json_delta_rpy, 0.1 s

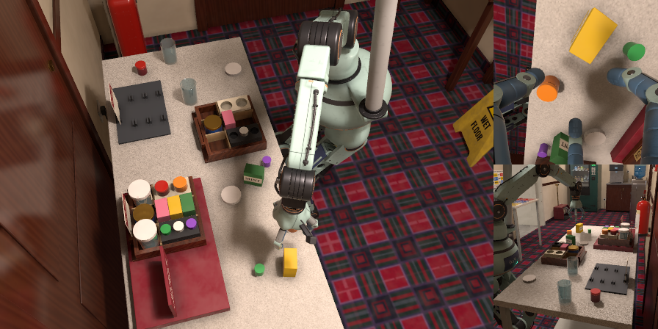R 274 558 121, 0 0 -100, 97 -24 0, 78, tips 0 -47 146, 41 23 146, -41 23 146. Base. Camera 502 1058 1260, -12 -54 -83, -97 23 0

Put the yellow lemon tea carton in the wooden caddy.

{"arm": {"position": {"x": -2.4, "y": 18.0, "z": -3.2}, "rotation": {"roll": 0.1, "pitch": 0.2, "yaw": -0.5}}}
